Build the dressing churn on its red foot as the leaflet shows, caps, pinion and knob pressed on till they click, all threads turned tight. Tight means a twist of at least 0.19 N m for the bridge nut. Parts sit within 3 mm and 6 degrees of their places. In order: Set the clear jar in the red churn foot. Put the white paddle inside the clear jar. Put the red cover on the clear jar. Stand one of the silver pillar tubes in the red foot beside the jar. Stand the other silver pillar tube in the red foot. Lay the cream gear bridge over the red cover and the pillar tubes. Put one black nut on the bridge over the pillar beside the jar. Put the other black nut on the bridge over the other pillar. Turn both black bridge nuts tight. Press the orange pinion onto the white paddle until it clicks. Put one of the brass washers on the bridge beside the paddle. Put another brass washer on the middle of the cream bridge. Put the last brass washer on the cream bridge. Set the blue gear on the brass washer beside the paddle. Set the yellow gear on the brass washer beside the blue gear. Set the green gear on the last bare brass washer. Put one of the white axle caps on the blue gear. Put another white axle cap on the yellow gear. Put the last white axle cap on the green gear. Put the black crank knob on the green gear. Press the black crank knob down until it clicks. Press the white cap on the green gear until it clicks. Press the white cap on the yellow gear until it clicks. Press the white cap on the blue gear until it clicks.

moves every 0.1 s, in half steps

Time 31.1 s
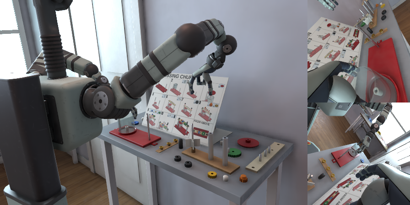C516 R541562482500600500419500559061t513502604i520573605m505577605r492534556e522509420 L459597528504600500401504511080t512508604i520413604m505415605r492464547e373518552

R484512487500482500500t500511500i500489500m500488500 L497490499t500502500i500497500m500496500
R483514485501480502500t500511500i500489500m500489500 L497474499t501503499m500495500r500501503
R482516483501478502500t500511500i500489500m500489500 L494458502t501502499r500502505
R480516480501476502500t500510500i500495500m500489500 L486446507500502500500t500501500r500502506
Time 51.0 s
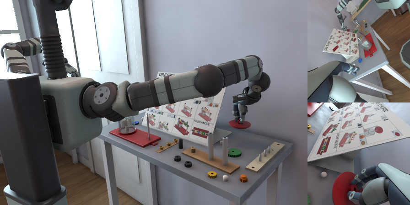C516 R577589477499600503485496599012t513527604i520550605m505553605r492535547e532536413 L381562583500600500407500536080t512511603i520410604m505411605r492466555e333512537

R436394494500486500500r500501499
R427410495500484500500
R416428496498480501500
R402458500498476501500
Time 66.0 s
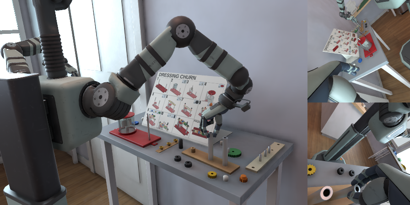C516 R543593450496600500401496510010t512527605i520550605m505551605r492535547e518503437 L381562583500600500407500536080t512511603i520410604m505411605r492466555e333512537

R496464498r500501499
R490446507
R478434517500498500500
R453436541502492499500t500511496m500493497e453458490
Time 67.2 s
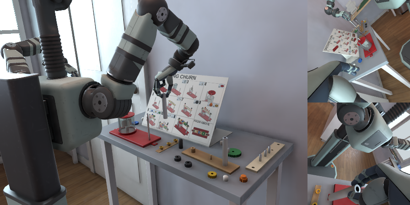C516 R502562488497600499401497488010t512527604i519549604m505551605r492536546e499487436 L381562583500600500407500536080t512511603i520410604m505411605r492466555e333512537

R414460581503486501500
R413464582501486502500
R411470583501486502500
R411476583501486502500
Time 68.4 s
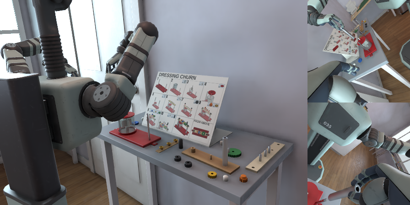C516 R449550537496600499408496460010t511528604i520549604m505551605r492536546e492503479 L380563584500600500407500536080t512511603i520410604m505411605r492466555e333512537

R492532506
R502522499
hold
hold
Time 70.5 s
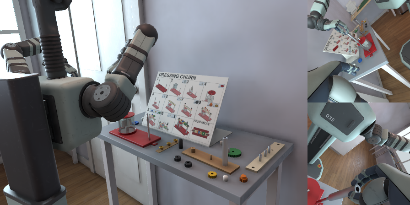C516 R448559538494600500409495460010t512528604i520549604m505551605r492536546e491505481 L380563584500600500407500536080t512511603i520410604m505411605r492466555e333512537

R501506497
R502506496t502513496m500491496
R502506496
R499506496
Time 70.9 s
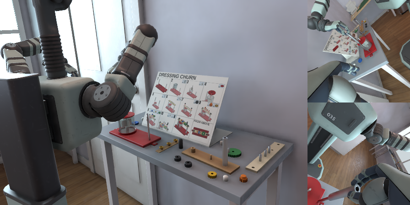C516 R449561538494600500409495460010t513528604i520549604m506551605r492536546e491505481 L380562584500600500407500536080t512511603i520410604m505411605r492466555e333512537

R499506496t501510497i499498500
R501506497t500508498i500499500m499493497
R501506497
R501506497
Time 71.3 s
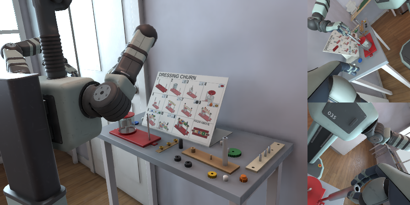C516 R448563538494600500409495460010t513527604i520550605m505551605r492536546e491505482 L380562584500600500407500536080t512511603i520410604m505411605r492466555e333512537

hold
hold
hold
R502518496
R502540496
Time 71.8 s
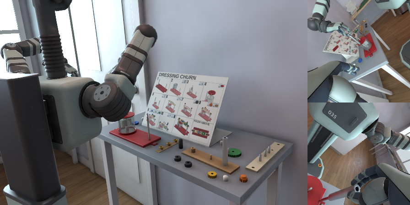C516 R448565538494600500409495460010t513527604i520550605m505551605r492536546e491505482 L380562583500600500407500536080t512511603i520410604m505411605r492466555e333512537

R501558497
R501568497
R501572497
R501572497
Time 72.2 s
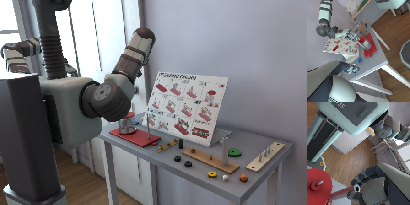C516 R448579538494600499409494460010t513527604i520550605m505551605r492536546e488508486 L380563584500600500407500536080t512511603i520410604m505411605r492466555e333512537

R501564497
R502554496
R502536496
R501524497
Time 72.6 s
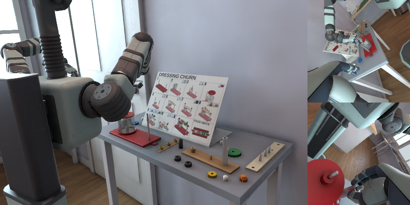C516 R448591538494600499409494460010t513527604i520550605m505551605r492536546e487512489 L380563584500600500407500536080t512511603i520410604m505411605r492466555e333512537

Rt499509497i499498499
Rt499510497
R502500496t499511496i499497499m500492496
Rt499512496
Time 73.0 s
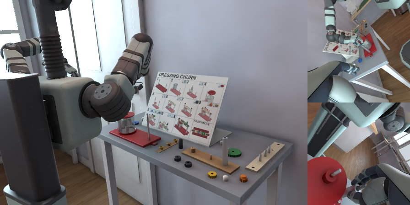C516 R448592538494600500409495460010t513528604i520550605m505551605r492536546e486512490 L380562583500600500407500536080t512511603i520410604m505411605r492466555e333512537

Rt500509497m500493497
Rt500503499i500499499m499497499
R501498497t500499500i500501500m499500500
Rt500499500
Rt500499500i500501500m500501500
R501498497t500499500i500501500m500501500
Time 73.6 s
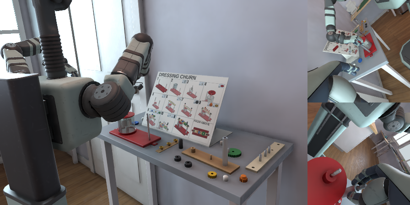C516 R448592538494600500409495460013t513526604i520551605m505553605r492536546e486512490 L380563584500600500407500536080t512511603i520410604m505411605r492466555e333512537

R501492497t500497500i500503500m500503500
R501478497t500493500i500507500m500507500r500499503
R503462493r500499504
R512448485i500505500r500500505
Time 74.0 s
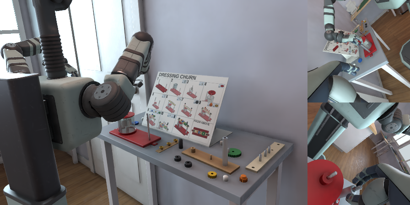C516 R449589538494600500409495460022t513522604i520556605m505557605r492535548e487510488 L380563584500600500407500536080t512511603i520410604m505411605r492466555e333512537

R524444472500502500500t500499500m501500500r500499505
R549458448500504500500t500498500i500503500m500502500r500499504
R572478428500506500500r500499504
R583492416500508500500e534458429
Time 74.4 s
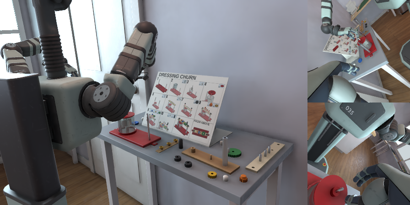C516 R459579529495600500407495462029t512518604i520560605m505561605r492534554e492501477 L380562584500600500407500536080t512511603i520410604m505411605r492466555e333512537

R588496412500508500500
R590498411499508498500
R590498411499508498500
R587496411499508498500
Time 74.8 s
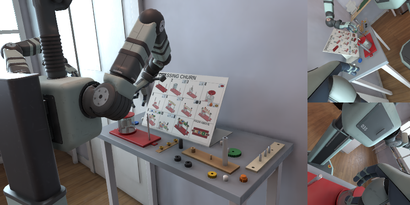C516 R476579512495600500405495468031t512518604i520561605m505562605r492534555e497493462 L381562583500600500407500536080t512511603i520410604m505411605r492466555e333512537

R587496411499508498500
R590498411499508498500
R590500411499508498500
R588500412499508498500
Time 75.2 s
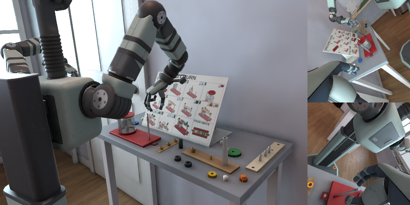C516 R498578492495600501403496475031t512518604i520561605m505562605r492534556e498489450 L380562583500600500407500536080t512511603i520410604m505411605r492466555e333512537

R590498411499508498500
R588498412499508498500
R590498411497508499500
R591500413497508499500
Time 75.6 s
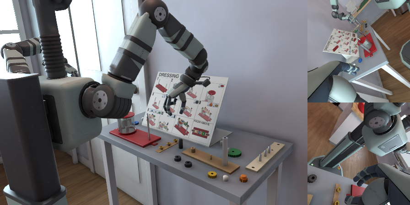C516 R517578473495600500402496481031t512518604i520561605m505562605r492534556e500489444 L380562583500600500407500536080t512511603i520410604m505411605r492466555e333512537

R591500413499508498500
R590500411499508498500
R588500412499508498500
R587500414499508498500
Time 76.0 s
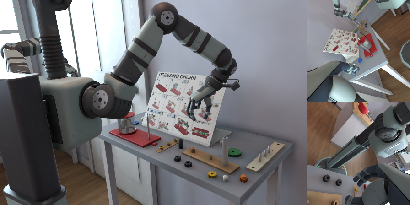C516 R537578455496600500401496487031t512518604i520561605m505562605r492534556e508493439 L381562583500600500407500536080t512511603i520410604m505411605r492466555e333512537

R583502416499508498500
R567516431499506498500
R546530453499504498500
R525534476
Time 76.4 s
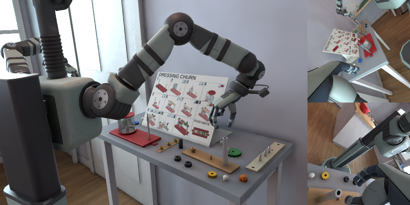C516 R552581440496600500400496492031t512518604i520561605m505562605r492534556e517502432 L381562583500600500407500536080t512511603i520410604m505411605r492466555e333512537

R507530493
R499518498
hold
hold
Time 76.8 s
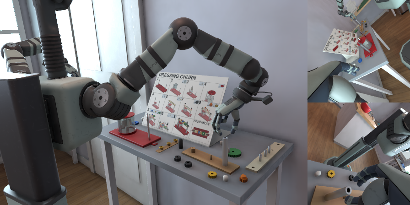C516 R554586439497600500400497492031t512518604i520561605m505562605r492534556e519504434 L381562583500600500407500536080t512511603i520410604m505411605r492466555e333512537

hold
hold
hold
R498500501
R497500502
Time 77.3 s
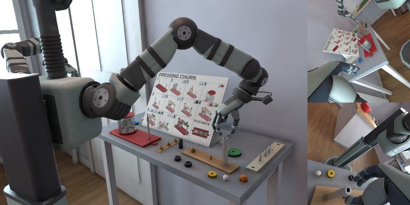C516 R554586439497600500400497492031t512518604i520561605m505562605r492534556e519504434 L381562583500600500407500536080t512511603i520410604m505411605r492466555e333512537

hold
hold
hold
R498506497500502500500
R498514497
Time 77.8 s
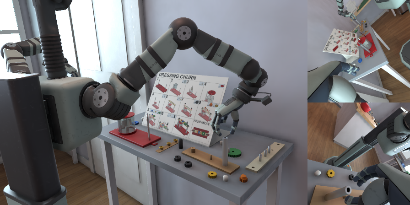C516 R553587439497600500400497493031t512518604i520561605m505562605r492534556e519504434 L381562583500600500407500536080t512511603i520410604m505411605r492466555e333512537

R495520496
R496522498498500501500t500502500m500498500
R499520498t500505500i500497500m500495500
R499516498
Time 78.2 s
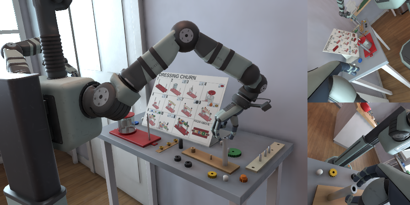C516 R553591439496600499400496493026t512521604i520560605m505559605r492534556e521507436 L381562583500600500407500536080t512511603i520410604m505411605r492466555e333512537

R499512498i500497500
R499506498t501500500i500501501m500499500
Rt501504499i500499500m500497499r500500499
Rt500500501i500500501m500499500r500499500
Rt500503500i500496500m500496500
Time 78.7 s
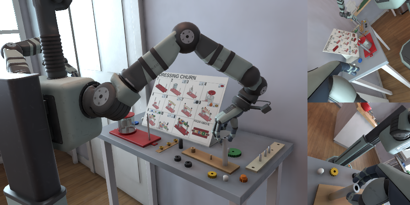C516 R553593439496600499400496493021t513524604i520558606m505555605r492534555e522507436 L381562583500600500407500536080t512511603i520410604m505411605r492466555e333512537

Rt499503500i500495500m500496500
Rt500505500i500494500m500495500
Ri500494500m500495500r500501500
Rt500504500i500494500m500496500
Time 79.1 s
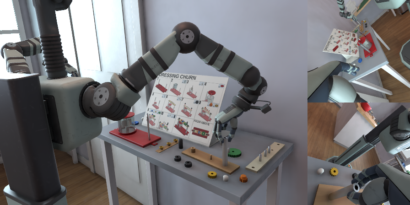C516 R553593439496600499400496493012t513526605i520552606m505550605r492534555e522507436 L381562583500600500407500536080t512511603i520410604m505411605r492466555e333512537

Rt500502499i500498499m500500499
Rt501508498i499497499m500498499r500500499
Rt501513496i499495498m500496498r500500497
Rt502515495i499493498m500494498
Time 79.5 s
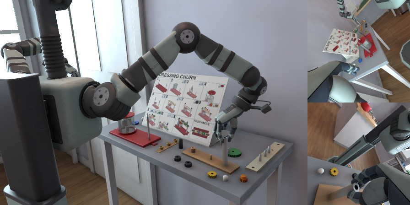C516 R553593439496600499400496493011t513528604i520552606m505550605r492534554e522507436 L381562583500600500407500536080t512511603i520410604m505411605r492466555e333512537

Ri499492497m500494497
Ri498491497m500493497r500500498
Rr500500498
Rr500500498
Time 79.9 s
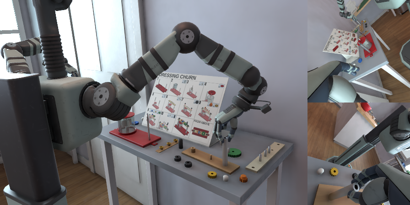C516 R553593439496600499400496493009t513528604i520552605m506549605r492534551e522507436 L381562583500600500407500536080t512511603i520410604m505411605r492466555e333512537

hold
Rt501514495m499494498r500500498
R498490497
R498472497
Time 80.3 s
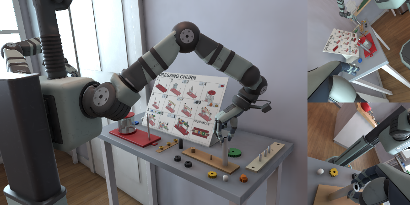C516 R553591439496600499400496493009t513528604i520552606m505549605r492534549e521507436 L381562583500600500407500536080t512511603i520410604m505411605r492466555e333512537

R492450503r500501498
R482432512
R460430534
R433440559
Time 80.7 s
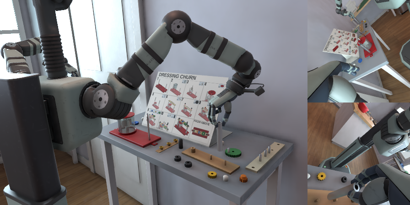C516 R549580443497600499400496493009t513529604i520552606m505549605r492535548e515499434 L381562583500600500407500536080t512511603i520410604m505411605r492466555e333512537

R416446575r500501499
R410450581
R408452583
R409452580
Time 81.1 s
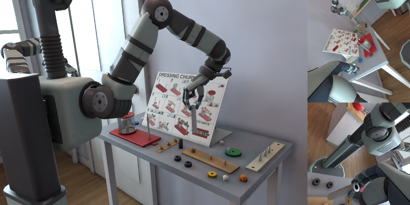C516 R527567462497600499400497493009t513529604i520552606m505549605r492536547e502489433 L380563584500600500407500536080t512511603i520410604m505411605r492466555e333512537

R410452581
R410454581
R410452581
R411452583
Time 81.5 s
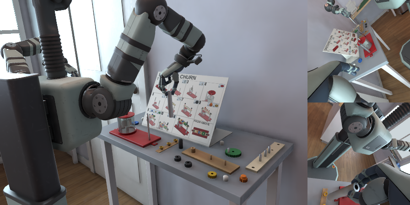C516 R508557480497600499400497493009t513529604i520552606m505549605r492536547e498486430 L381562583500600500407500536080t512511603i520410604m505411605r492466555e333512537

R413454582498500501500
R412454580
R422466571
R442492553
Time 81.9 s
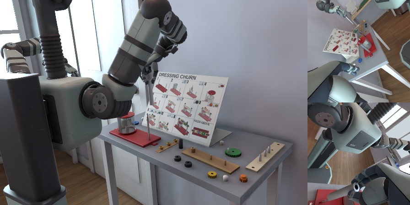C516 R490549496498600497400497492009t513529604i520552606m505549605r492536547e501488433 L380563584500600500407500536080t512511603i520410604m505411605r492466555e333512537

R463514534e493498540
R484528516
R497526502
R501512497
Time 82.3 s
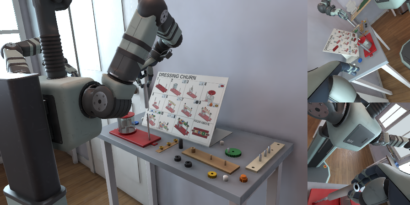C516 R486554500497600497400497493009t513529604i520552606m505549605r492536547e499487439 L380563584500600500407500536080t512511603i520410604m505411605r492466555e333512537

hold
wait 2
R501500497
hold
R501502494505500504500t500513495
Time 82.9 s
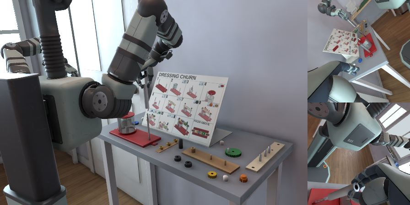C516 R486555500497600498400497493009t513529604i520552606m505549605r492536547e499487439 L380563584500600500407500536080t512511603i520410604m505411605r492466555e333512537

R501502494507500507500
R501506494504502507500
R502510496
R501510497500500500500
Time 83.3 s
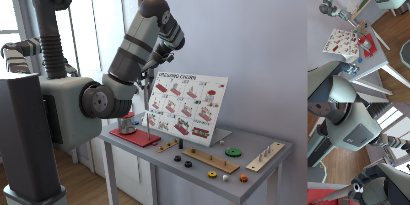C516 R487556499493600501400493493009t512528604i520551605m505549605r492536547e500488439 L381562583500600500407500536080t512511603i520410604m505411605r492466555e333512537

R499510498
R499510498
R501510497
R502510496
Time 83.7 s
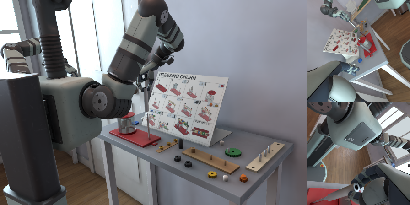C516 R486558500493600501400493493009t512528604i520551605m505549605r492536547e499488440 L380563584500600500407500536080t512511603i520410604m505411605r492466555e333512537

R499510496
R498508497
R501506497
R501506497
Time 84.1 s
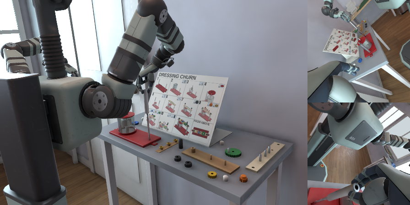C516 R486560499493600501400493493009t512528604i520551605m505549605r492536547e499487441 L380562583500600500407500536080t512511603i520410604m505411605r492466555e333512537

R501506497
R501508497t502513496m500494497
R501508497
R501506497
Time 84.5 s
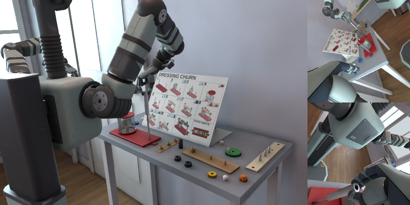C516 R486562499493600501400493493009t512528604i520551605m505549605r492536547e498487442 L380562583500600500407500536080t512511603i520410604m505411605r492466555e333512537

R501504497
hold
hold
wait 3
R501500494
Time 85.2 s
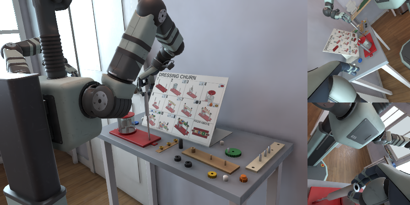C516 R486563500493600501400493493009t512528604i520551605m505549605r492536547e498487443 L380562583500600500407500536080t512511603i520410604m505411605r492466555e333512537

hold
hold
hold
R501518497
R501540497
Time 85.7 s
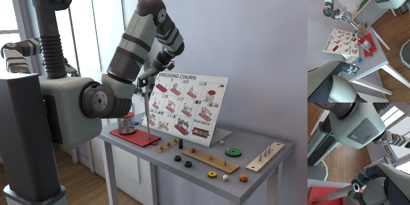C516 R487565499493600501400493493009t512528604i520551605m505549605r492536547e498487443 L380562583500600500407500536080t512511603i520410604m505411605r492466555e333512537

R501558497
R501566497
R501572497
R501570497
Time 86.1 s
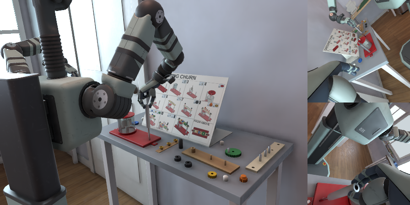C516 R487579499493600501400493493009t512528604i520551605m505549605r492536547e497489453 L380563584500600500407500536080t512511603i520410604m505411605r492466555e333512537

R501564497
R501554497
R501538497
R501522497
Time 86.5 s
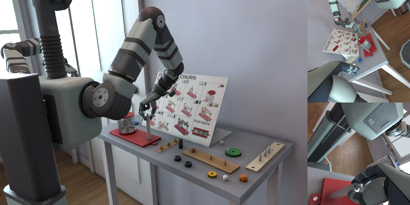C516 R486590499493600501400493493009t512528604i520551605m505549605r492536547e498493461 L380563584500600500407500536080t512511603i520410604m505411605r492466555e333512537

R501510497
hold
hold
R501498497t501510497i499494498m500496498
Rt500504499i500498499m500499499
